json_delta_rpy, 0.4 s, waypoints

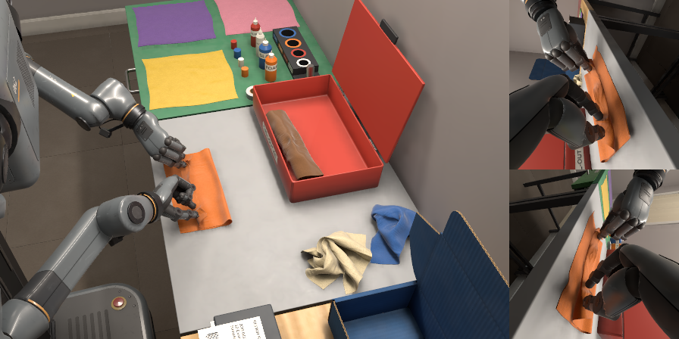R 391 -51 32, 71 -4 -70, 17 98 12, 4, tips 17 32 123, 25 60 126, 6 44 71, -13 41 62. L 396 110 32, 70 -3 -71, -9 99 -13, 1, tips 16 -33 124, 24 -58 126, 6 -44 69, -13 -42 61. Base. Camera 300 -844 971, 20 67 -72, 96 -28 1

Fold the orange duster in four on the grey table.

{"right": {"position": {"x": -1.7, "y": -9.9, "z": 1.8}, "grip": 0.21, "thumb": {"thumb_x": 0.2, "thumb_y": -10.4, "thumb_z": -0.1}, "index": {"index_x": 1.4, "index_y": 11.2, "index_z": -1.0}, "middle": {"middle_x": 0.0, "middle_y": 0.1, "middle_z": 4.1}, "ring": {"ring_x": 0.0, "ring_y": -0.3, "ring_z": 4.2}}, "left": {"position": {"x": -0.2, "y": 10.5, "z": 1.6}, "grip": 0.21, "thumb": {"thumb_x": 0.8, "thumb_y": 11.0, "thumb_z": 0.0}, "index": {"index_x": 1.4, "index_y": -13.2, "index_z": -1.0}, "middle": {"middle_x": 0.0, "middle_y": 0.1, "middle_z": 6.2}, "ring": {"ring_x": -0.1, "ring_y": 1.5, "ring_z": 5.2}}}
